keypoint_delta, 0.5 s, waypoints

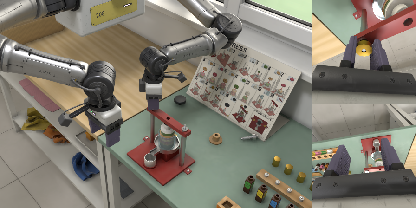R -124 668 700, 0 100 0, -68 0 73, 60. L 5 789 987, 0 100 0, 4 0 -100, 28. Base. Camera 994, 1 63 78, 100 -2 0

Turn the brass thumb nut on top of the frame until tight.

R500500500 L500500500486500532514500468 B500500500
